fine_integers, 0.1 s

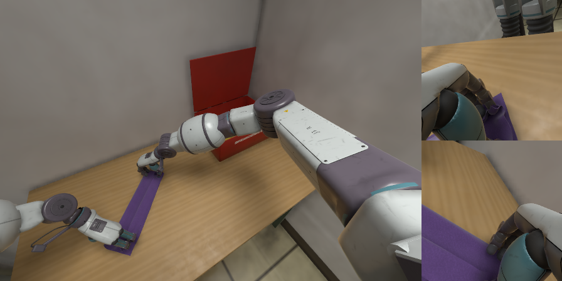R 645 183 824, 2 4 -100, 39 92 4, 45, tips 21 24 153, 30 88 155, 6 89 155. L 356 301 823, 1 1 -100, 35 94 1, 51, tips 21 -25 153, 30 -97 155, 6 -96 155. Base. Head -12 45. Camera 114 -17 1545, 69 -15 -71, -21 -98 0
64518,18318,82381,6234,30667,631,4464,2119,2355,15265,2975,8826,15482,588,8893,15470,35560,30080,82275,5550,30820,177,5126,2115,-2493,15285,2996,-9701,15496,573,-9617,15454,0,0,0,-2114,7861

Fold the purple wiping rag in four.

64658,18495,81982,6223,30658,667,5649,2199,1466,15267,2974,9185,15485,591,9139,15468,35674,30388,81973,5573,30852,247,4565,2165,-3144,15234,2989,-9257,15442,573,-9525,15405,0,0,2,-2124,7857
